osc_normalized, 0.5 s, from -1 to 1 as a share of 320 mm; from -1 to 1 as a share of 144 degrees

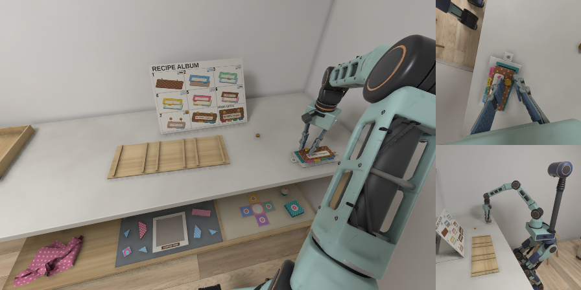R 530 -284 49, 0 1 -100, 77 64 1, 27. Base. Camera 3 127 578, 73 -7 -68, -10 -99 0

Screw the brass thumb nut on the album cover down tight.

[0.001, -0.001, 0.001, -0.001, 0.000, 0.003, 0.83, 0.000, 0.000, 0.000]
